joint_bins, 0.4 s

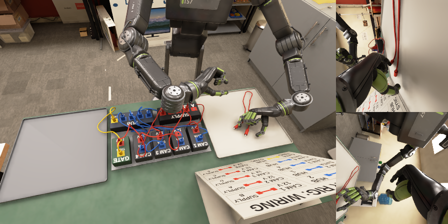R joints 59 8 -56 53 134 -92 -153, 454 98 223, -5 94 -33, -95 6 29, 13, tips 15 27 124, 15 67 125, 6 43 74, -10 41 66, -22 39 59. L joints 24 46 -31 70 115 -65 -155, 507 266 22, 68 -40 -61, 51 86 0, 44, tips 15 -6 120, 14 -86 121, 6 -44 74, -10 -41 66, -21 -39 59. Torso joints 430. Base. Camera 856 -102 625, -57 1 -82, -6 100 5

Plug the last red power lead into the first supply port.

128 128 128 129 128 128 128 35 128 128 128 128 128 128 128 128 128 128 128 128 128 128 128 128 128 128 128 128 128 128 69 129 118 117 129 139 117 128 128 128 128 128 128 128 128 128 128 128 128 128
